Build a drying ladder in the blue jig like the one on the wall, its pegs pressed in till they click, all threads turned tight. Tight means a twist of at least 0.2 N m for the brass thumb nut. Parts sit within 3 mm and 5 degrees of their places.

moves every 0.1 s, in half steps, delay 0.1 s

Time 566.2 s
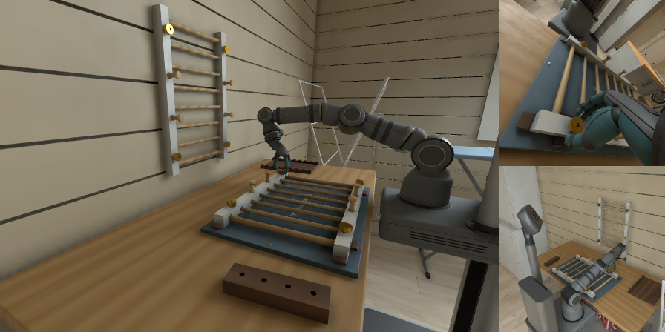C515 R533560482491599510564513424036t513515605i520564606m505564606e592512468

hold
R502498501500498500500
hold
R500498500500500500500
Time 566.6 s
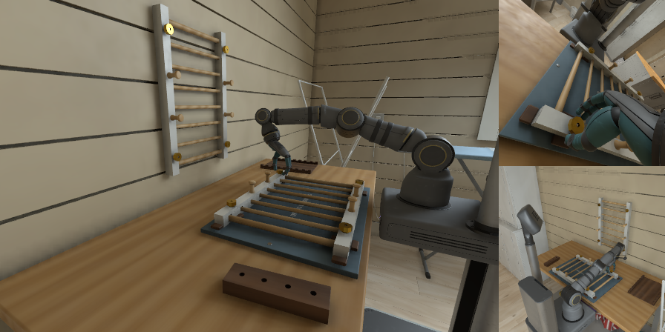C515 R534560482491599510566513426036t513515605i520564606m505564606e591513467

hold
hold
Rt500504500i500496500m500497500
R501500503t500506500i500493500m500494500
R501500503500502500500
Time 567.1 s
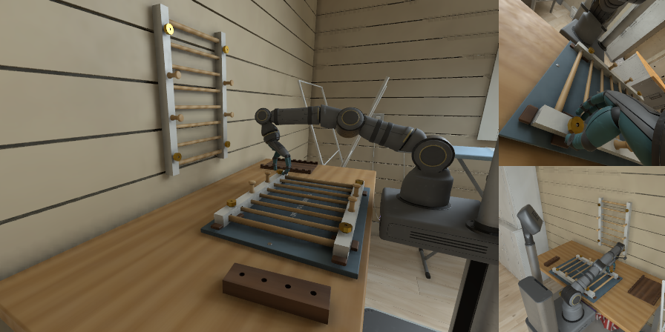C515 R533560482491599510566513426033t513516605i520562606m505562606e591513467

Rt500505500i500493500m500494500
R500500500500504500500t500505500i500493500m500494500
R500500500500512500500t500505500i500493500m500494500
R501498498500542500500t500503499i500496499m500498499
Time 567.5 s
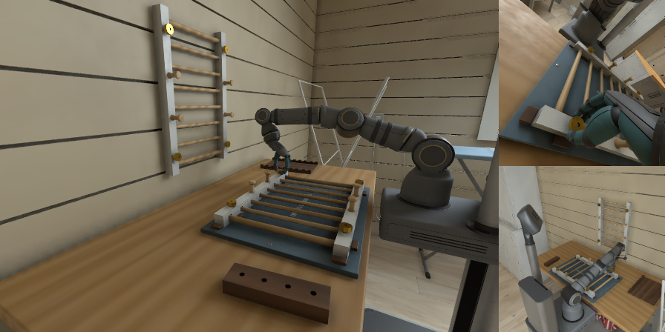C515 R533560482491599510565513425021t513521605i520555606m505556606e591513467

R503498499500578500500t501510497i499494498m500496498
R503500499500608500500t502518494i498492496m500493496
R501500503499626502500t502521493i498491496m500492496
R500500504499634502500t503521494i498490497m499491497
